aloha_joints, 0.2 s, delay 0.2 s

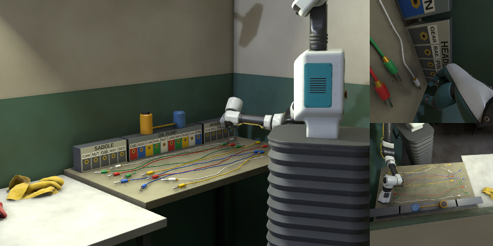R joints 15 37 77 -14 -69 13, 436 -639 881, -32 -60 -73, 88 -47 0, 12, tips 15 27 124, 16 64 126, 6 44 74, -10 40 66, -21 39 59. Torso joints 359. Base. Camera -86 1892 1442, 29 -94 -20, -96 -29 -1
[0.267, 0.646, 1.336, -0.247, -1.208, 0.233, 0.12, 0.015, 0.027, 0.124, 0.016, 0.064, 0.126, 0.006, 0.044, 0.074, -0.010, 0.040, 0.066, -0.021, 0.039, 0.059, 0.359, 0.000, 0.000, 0.000]

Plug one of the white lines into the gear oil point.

[0.302, 0.627, 1.275, -0.269, -1.181, 0.231, 0.13, 0.015, 0.027, 0.125, 0.015, 0.066, 0.126, 0.006, 0.043, 0.074, -0.010, 0.040, 0.066, -0.021, 0.039, 0.059, 0.359, 0.000, 0.000, 0.000]
